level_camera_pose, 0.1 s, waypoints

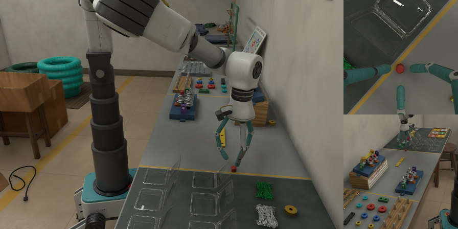R 197 496 737, 0 100 0, -7 0 100, 38, tips 0 -26 199, 22 12 200, -22 13 199. Base. Camera 544, 0 42 91, 100 0 0
R549624434500600500493500600038t500500500i500500500m500500500 B500500500

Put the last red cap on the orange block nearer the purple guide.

R549629434501600500492500600038m499500501
